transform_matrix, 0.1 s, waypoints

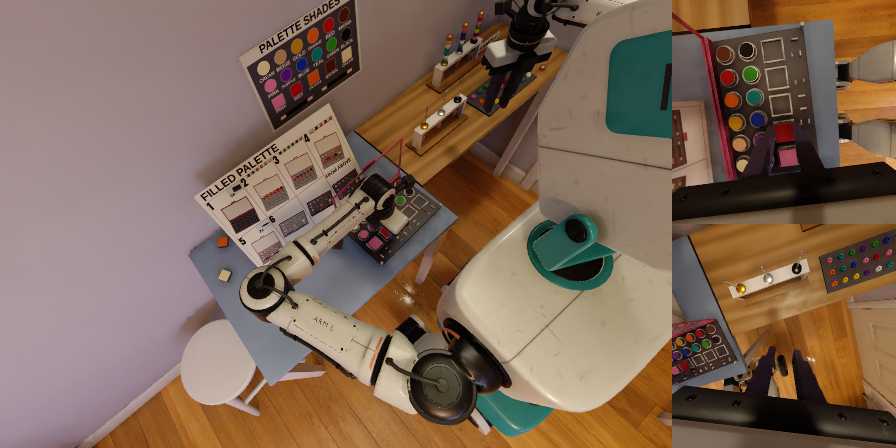R 400 -340 231, 0 0 -100, -41 -91 0, 30. L 381 37 35, 1 -14 -99, -100 -10 0, 31. Base. Camera 115 289 857, 41 -16 -90, -60 -79 -13
right matrix: 0.910 -0.415 -0.001 0.400 -0.415 -0.910 0.005 -0.340 -0.003 -0.004 -1.000 0.231; gripper: 0.030
left matrix: 0.096 -0.995 0.014 0.381 -0.985 -0.097 -0.143 0.037 0.144 0.000 -0.990 0.035; gripper: 0.031
base: 0.000 0.000 0.000

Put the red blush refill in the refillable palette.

right matrix: 0.909 -0.416 0.003 0.400 -0.416 -0.909 -0.003 -0.339 0.004 0.002 -1.000 0.231
left gripper: 0.036
base: 0.000 -0.001 -0.001
